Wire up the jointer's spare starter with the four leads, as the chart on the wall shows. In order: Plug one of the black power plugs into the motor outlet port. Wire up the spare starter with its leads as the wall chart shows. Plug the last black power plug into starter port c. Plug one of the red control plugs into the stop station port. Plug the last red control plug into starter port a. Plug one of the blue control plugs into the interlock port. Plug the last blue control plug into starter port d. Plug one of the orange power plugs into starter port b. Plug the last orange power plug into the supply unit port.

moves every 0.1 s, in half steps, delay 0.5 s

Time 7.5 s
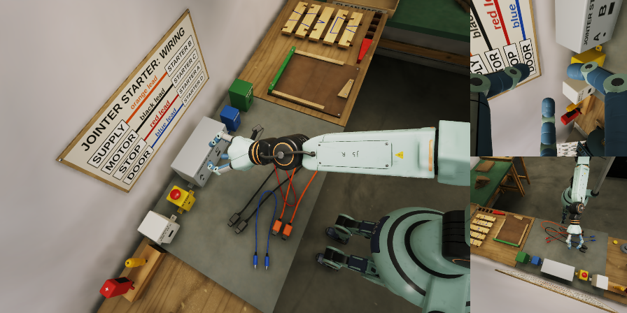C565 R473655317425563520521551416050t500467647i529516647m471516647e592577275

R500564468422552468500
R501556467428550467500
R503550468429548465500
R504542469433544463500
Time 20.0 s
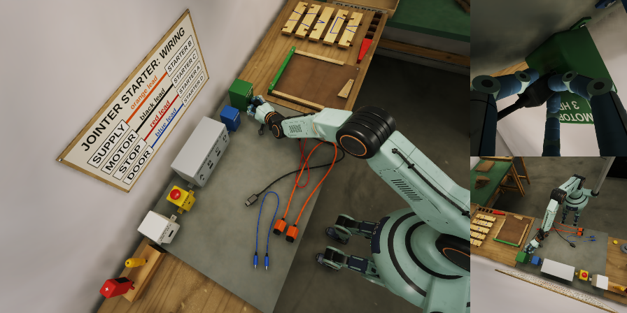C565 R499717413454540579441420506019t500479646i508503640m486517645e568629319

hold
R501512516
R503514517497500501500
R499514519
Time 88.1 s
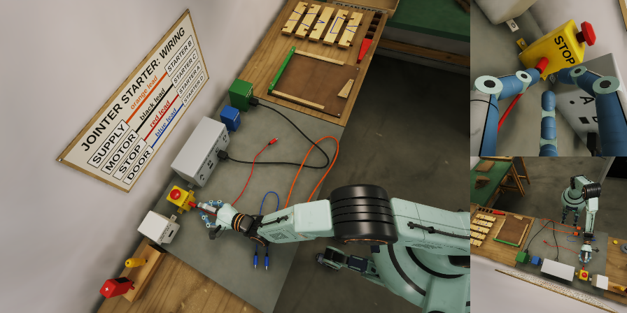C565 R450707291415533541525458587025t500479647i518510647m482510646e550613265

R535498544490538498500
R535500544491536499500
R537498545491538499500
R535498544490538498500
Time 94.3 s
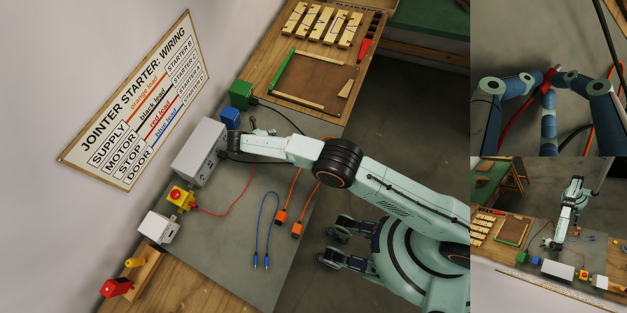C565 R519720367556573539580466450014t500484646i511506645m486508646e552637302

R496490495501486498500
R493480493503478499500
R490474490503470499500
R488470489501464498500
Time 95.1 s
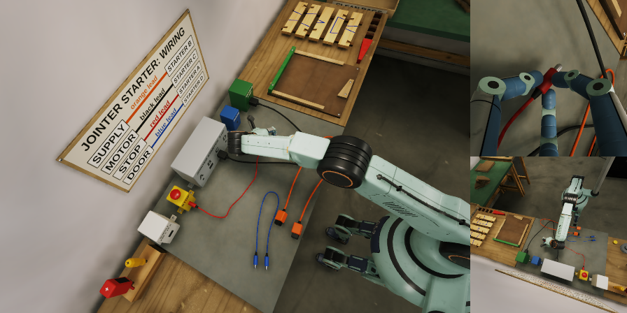C565 R517713366549572549586466463014t500484646i511507645m486508646e554627298

R486472488502462497500
R485474487503464499500
R483476486503466499500
R481478482502470497500
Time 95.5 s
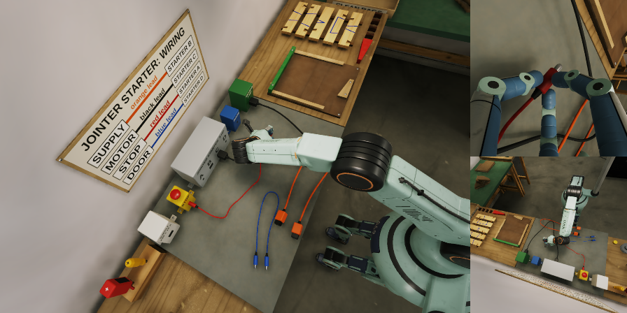C565 R514707364535570562593465487014t500484646i511507645m486508646e558614293

R477480477505476493500
R463480465508476491500
R449480450512472486500
R442482440513470485500
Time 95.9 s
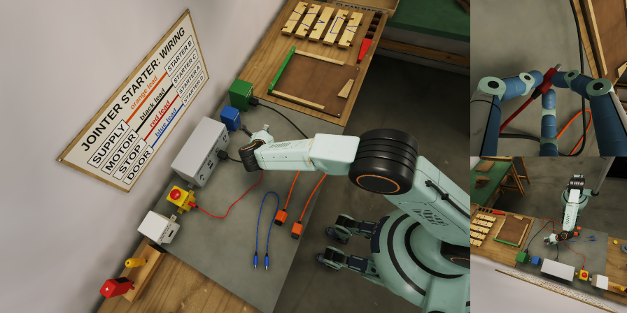C565 R510701361517569571592464513014t500484646i511507645m486508646e563604288

R441486437513470485500
R441486437513468485500
R443486439513468485500
R443486439513468485500
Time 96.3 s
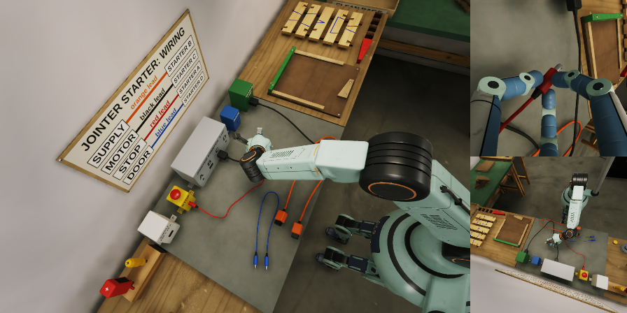C565 R502696354507563577585456528014t500484646i511507645m486509646e562602283

R442488440513470485500
R440488439513468485500
R442486440513468485500
R442486440513468485500
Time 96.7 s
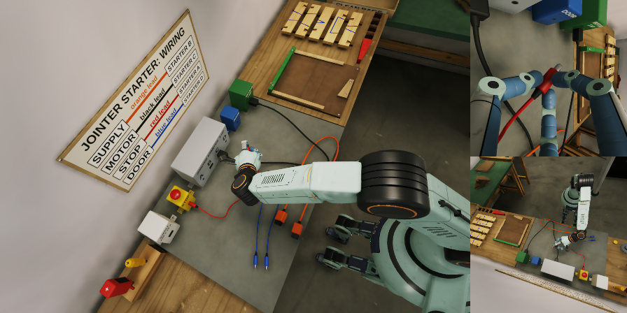C565 R489693340495555583571443542014t500484646i511507645m486509646e559603275

R443486441513470485500
R442486440513468485500
R442488440513468485500
R442486440513468485500
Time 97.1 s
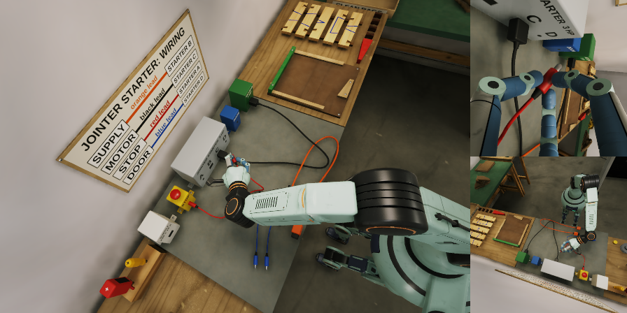C565 R476690327481548585552431551014t500484646i511507645m486509646e556605268

R441486442513468485500
R434492459513468485500
R428500482513468485500
R428508513513468485500
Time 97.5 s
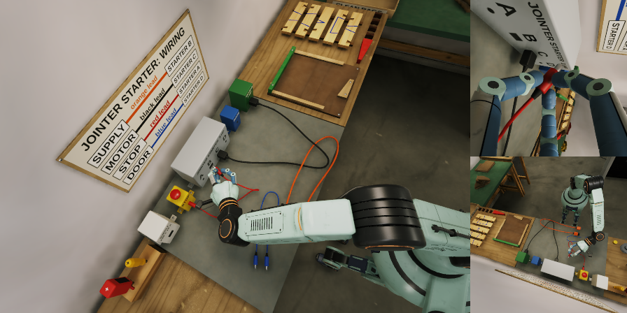C565 R463687313466543584531421553014t500484646i511507645m486508646e554607262

R439514538512470486500
R455514540508476491500t500503499i499499499m503495498
R472508529506484495500
R485504514502492497500
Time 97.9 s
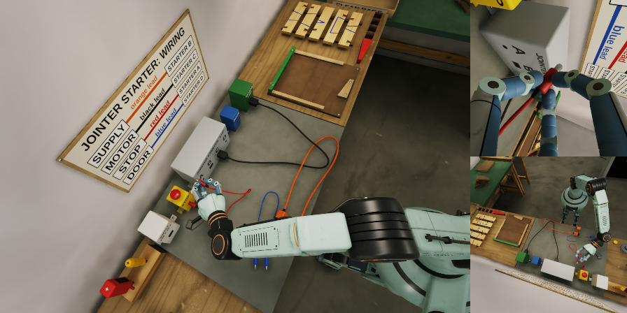C565 R448685304452540578509413549014t500484646i511507645m486508646e551612259

Ri501500500m502497499
hold
hold
hold
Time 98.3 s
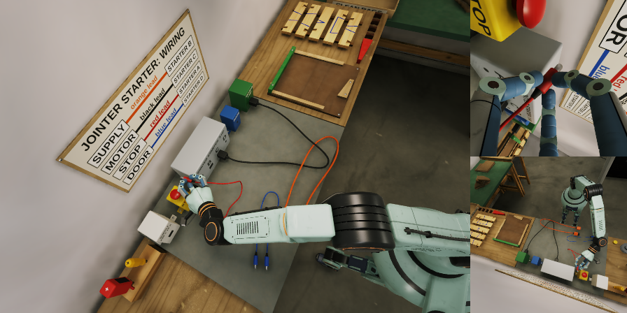C565 R437687310442539572494410543014t500484646i510506645m486508646e548617263

R500506507
R499510512
R501514513
R505512511
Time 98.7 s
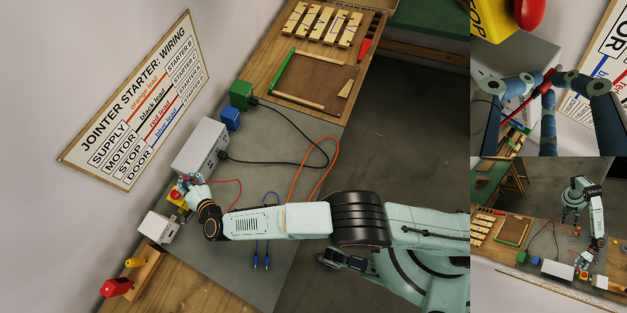C565 R437688311442539571493410543014t500484646i511506645m485508646e548618264

R506512509
R506512509
R504510508
Ri496499499m502495498
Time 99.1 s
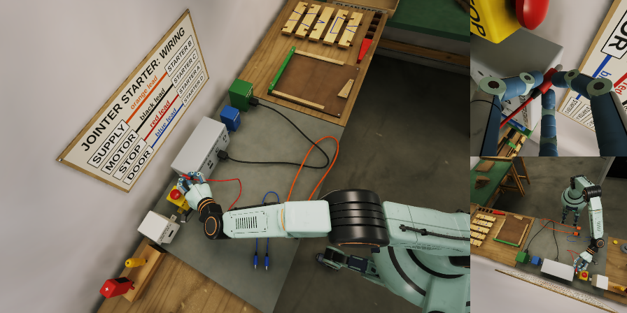C565 R437689313442539571493410543014t500484646i511506645m486508646e548619265

Ri494498498m503495498
Rt501503499i494497497
Ri494498498m504496498
Rt500502499i496498498m503497498
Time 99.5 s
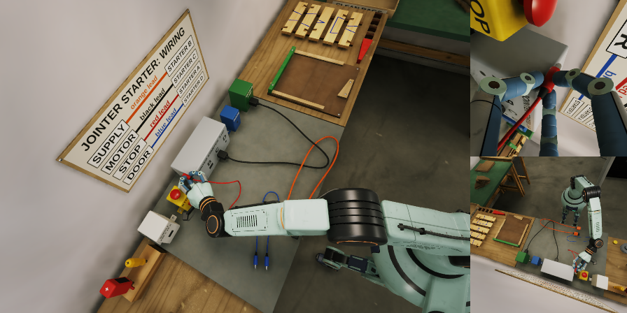C565 R438691314441539571493410543015t500485646i513507645m486508646e548619265

R503506507t500501500i499499500m501499500
Rt500499500i499500500m499500500
R503506507t500500499i499500500m499500500
Rt500501500
Rt500502499i495498498m505498498
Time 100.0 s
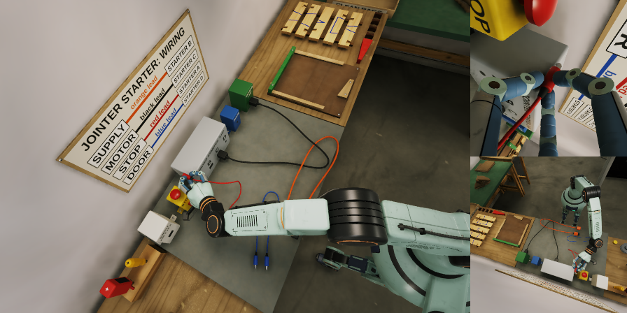C565 R438691314441539571493410543014t500485646i513507645m486507646e548619266

Rt500504499i492497497m507497497
R501500498
R502492490
R511486481496500502500t500504498i491496496m506496497
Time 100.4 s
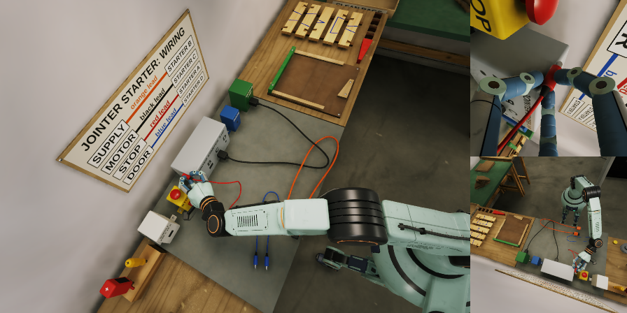C565 R438691314441539571493410543017t500484645i516508646m486507646e548619266

R525486474492500509500t500505498i491496496m507496497
R542490468485498514500t500506497i490495495m509496496
R554496467477498518500i489494495m510495495
R559508478474498521500t500507497i489494494m511495494
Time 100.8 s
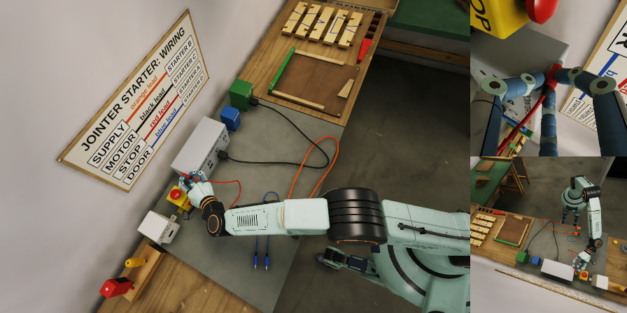C565 R438691314442539571493410543014t500486645i516508646m488507645e548618265

R557526495472498522500t500508496i488493493
R546544515475496522500i487493493m512494493
R538556529474496523500t500509496i486492492m513493493
R528562534472498522500t500510495i485492491m514492492
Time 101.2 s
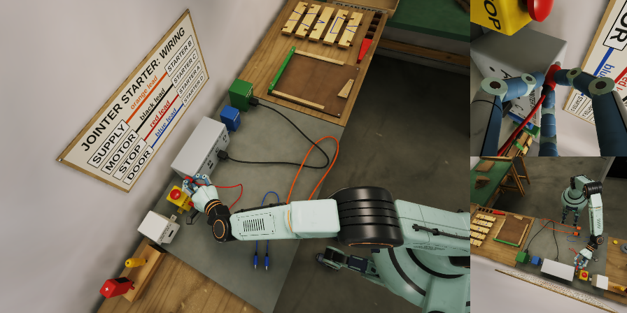C565 R444688308438540567499414550013t500486645i514507646m488506645e554608264

R519566533472498522500t500511494i484491490m515492491
R509566526472498522500i483491490
R497566518474496521500t500512494i482490489m516491490
R492558512477496518500t500513493i481490488m517490489
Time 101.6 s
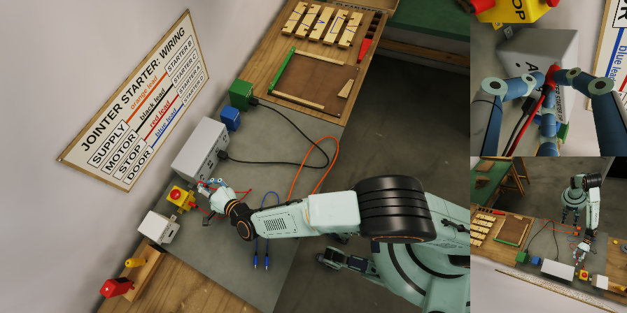C565 R455695308429541558511426566012t500486645i514507646m489506645e557604269

R491538506486498513500i480489487m518489488
R493520503493500507500t500514493i479489487m519489488
R497508501
hold
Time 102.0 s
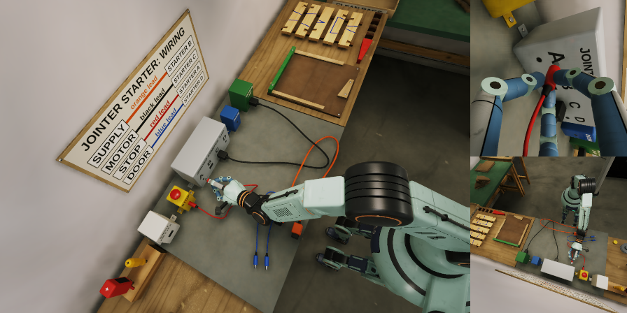C565 R458709314422540548521444580012t500487645i514507646m489506645e553612277

hold
hold
R496502502502504501500
R491502503503508499500
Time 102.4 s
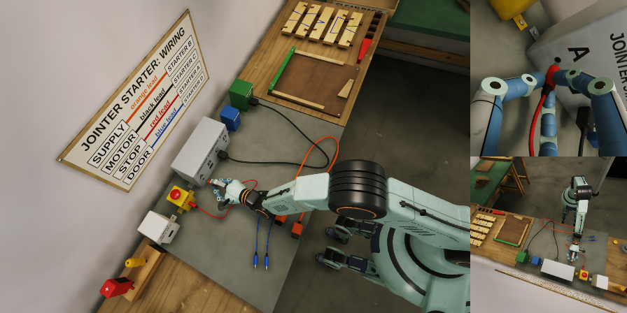C565 R457716315418538543524454585011t500487645i513506645m489506645e551617279

R488502504503508499500
R487502505503506499500
R488502506
R488500506
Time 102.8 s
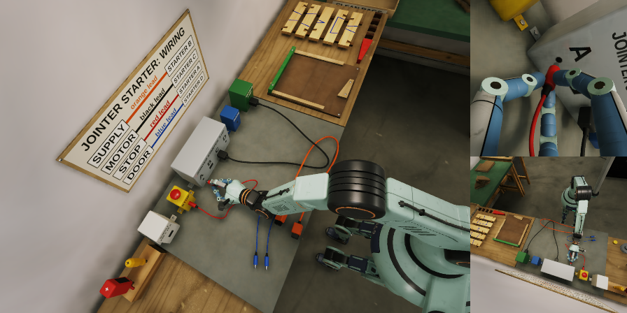C565 R457717315418537544525453585011t500487645i513506646m489506645e551618279

R487500508
R484500509
R480502511t500516492i478488486m521489486
R477502516t500518490i475487483m524487483
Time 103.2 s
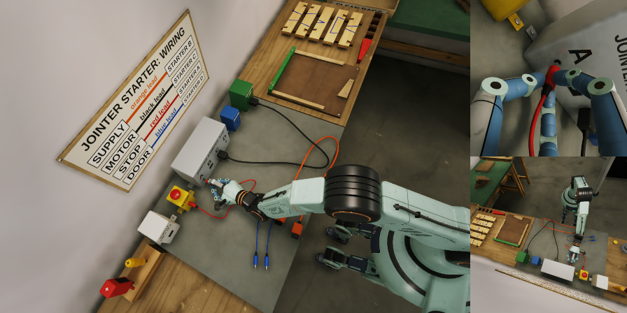C565 R454717316421537548528452583011t500487645i513506646m489506645e549620277

R477502516t500520488i473485480m527486480
R474504516t500521487i472485479m528486479
R474504516
hold
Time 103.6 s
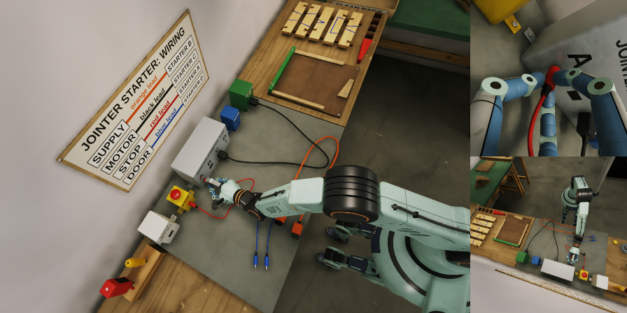C565 R452717317421537548528452583011t500487645i513507645m488505645e549621278

hold
R487502508t500527481i466480469m536482468
R492502504t500529480i464479467m537481466
R497500501t500529479i464479465m538481465
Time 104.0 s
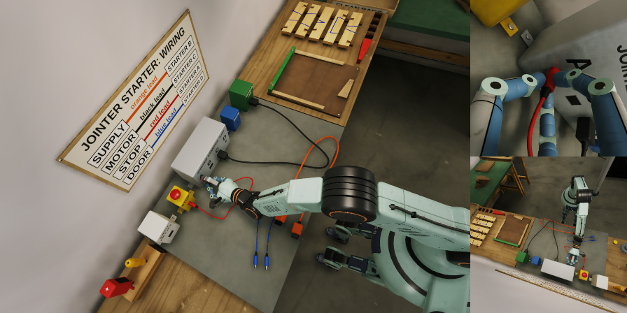C565 R450717318421537548528452583010t500488644i512507645m487505645e548622278

R503500499t500523486i470483476m531484476
R503500499t500508496i489493494m512494494
Rt500499500i501500500m499500500
Rt500497500i503501500m497501500
hold
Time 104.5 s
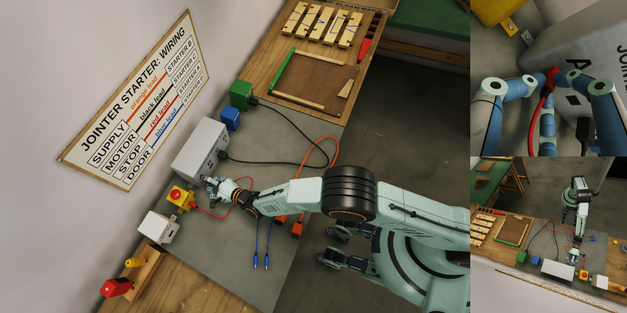C565 R450717318420537548528452583010t500488644i512507645m488505644e548622278

hold
hold
hold
R501500498
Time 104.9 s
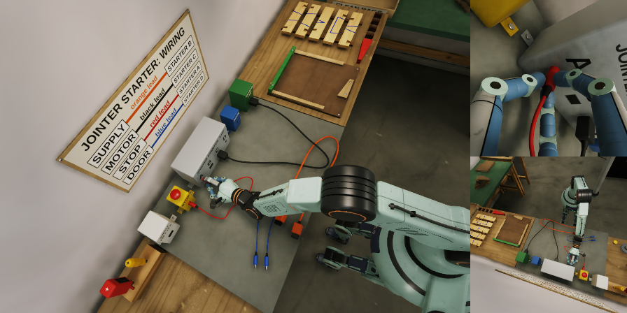C565 R451717318421537548528452583014t500486645i514508646m487506645e548621278

R509492494
R518484491t500494500i505503500m494504500
R530474484t500491501i507504501m493506501
R539472479t500491502m493506502
R535474481i504503501
R526482487t500497501
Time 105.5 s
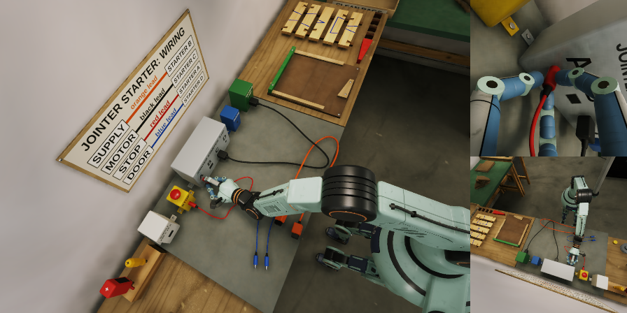C565 R452717317421537548528452583017t500485644i515509645m485506645e549620278

R515490493m499501500
Ri501501500m499501500
Rt500499500
R498500499
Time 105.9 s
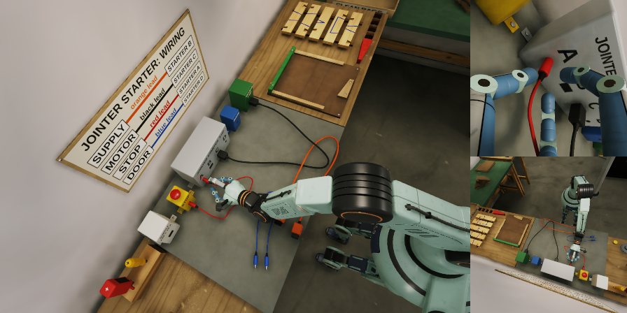C565 R459711314421537548528452583034t500475646i522512646m478512646e553613276

R501498498t500504500i497498500m504498500
R503496495501494498500
R507490490502488497500t500504500m504498500
R515482481502478494500t500503500i497498500m503498500
R521476473503470492500t500508497i490494496m511494495
